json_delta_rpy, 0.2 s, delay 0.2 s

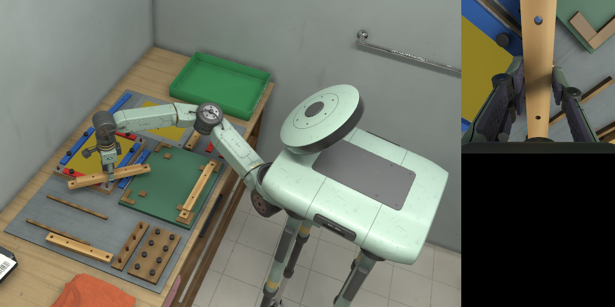R 797 178 99, 1 0 -100, -80 60 -1, 29. Base. Camera -70 1006 1457, 29 -63 -72, -85 -51 10

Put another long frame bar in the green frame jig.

{"arm": {"position": {"x": -18.1, "y": -31.5, "z": 0.0}, "rotation": {"roll": -0.2, "pitch": 0.5, "yaw": 13.4}, "grip": 0.15}}
